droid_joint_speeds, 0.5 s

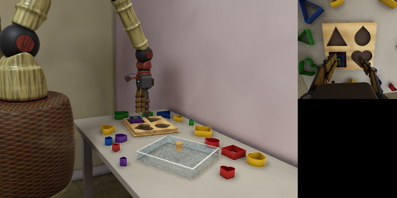R joints -9 24 34 91 0 30 19, 577 91 82, 0 0 -100, -18 -98 0, 77. Torso joints 332. Base. Camera -90 -1054 446, 51 83 -22, 86 -52 2

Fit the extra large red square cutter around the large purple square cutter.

[0.40, 0.10, -0.05, -0.14, 0.02, 0.08, -0.52, 0.42, 0.000, 0.000, 0.000, 0.000]
